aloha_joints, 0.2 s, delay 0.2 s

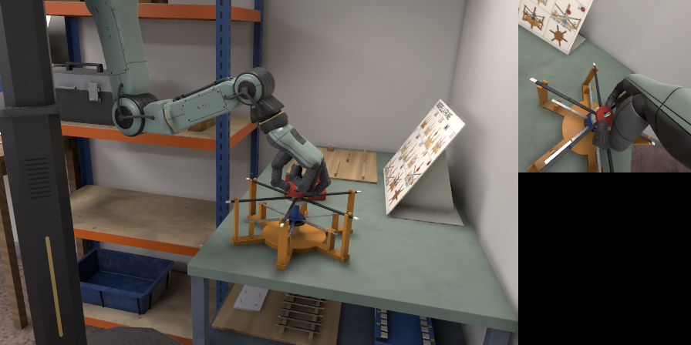R joints 56 5 108 6 -83 -6, 391 -385 112, -4 10 -99, 67 -74 -10, 19, tips 22 29 129, 23 82 130, 8 54 76, -14 52 67. Torso joints 781. Base. Camera -128 -1138 470, 46 83 -32, 88 -48 3
[0.975, 0.083, 1.891, 0.104, -1.442, -0.112, 0.17, 0.022, 0.029, 0.129, 0.023, 0.082, 0.130, 0.008, 0.054, 0.076, -0.014, 0.052, 0.067, 0.781, 0.000, 0.000, 0.000]

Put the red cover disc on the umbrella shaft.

[0.975, 0.080, 1.882, 0.103, -1.429, -0.113, 0.04, 0.023, 0.034, 0.127, 0.024, 0.076, 0.128, 0.008, 0.054, 0.076, -0.014, 0.051, 0.068, 0.781, 0.000, 0.000, 0.000]
